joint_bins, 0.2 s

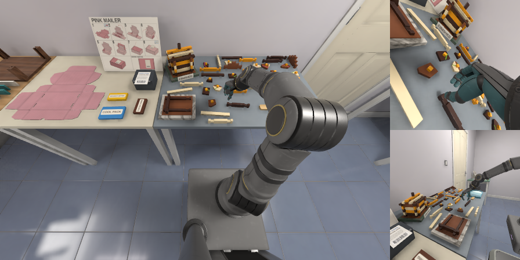R joints 25 11 19 108 18 29 -34, 527 -14 84, 0 -1 -100, 97 23 -1, 23, tips 13 22 105, 17 57 105, 4 57 105. Torso joints 416. Base. Head 0 58. Camera 8 159 574, 53 0 -85, 0 -100 0

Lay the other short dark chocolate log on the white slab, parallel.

127 128 115 128 116 123 154 73 128 128 128 128 128 128 128 128 128 128 128 128 128 128 128
